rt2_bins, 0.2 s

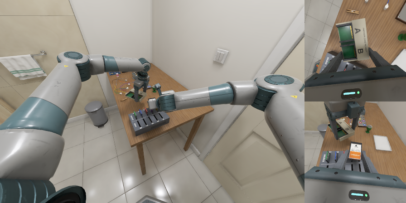R 643 148 165, 65 39 -65, 52 -86 0, 53. L 732 283 131, 5 17 -98, 97 -26 0, 100. Camera 140 24 614, 74 20 -64, 26 -96 0

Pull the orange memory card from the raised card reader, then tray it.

0 164 115 126 127 130 124 169 127 142 112 127 128 82 77
